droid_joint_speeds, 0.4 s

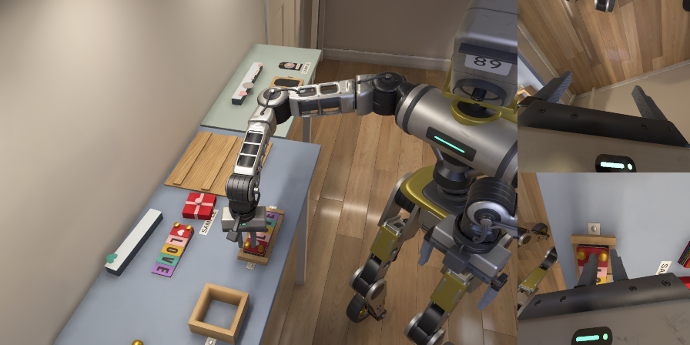R joints 80 47 -90 84 -96 82 -12, 503 -270 50, 0 0 -100, 76 -65 0, 23. L joints 116 51 -93 118 113 -98 67, 357 187 268, 0 0 -100, 0 100 0, 110. Torso joints 437. Base. Camera 873 313 952, -43 -59 -68, -78 63 -5

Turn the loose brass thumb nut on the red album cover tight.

[0.01, 0.00, -0.02, 0.00, 0.00, -0.01, -2.26, 0.79, 0.00, 0.00, 0.00, 0.00, 0.00, 0.00, 0.00, 0.00, 0.000, 0.000, 0.000, 0.000]
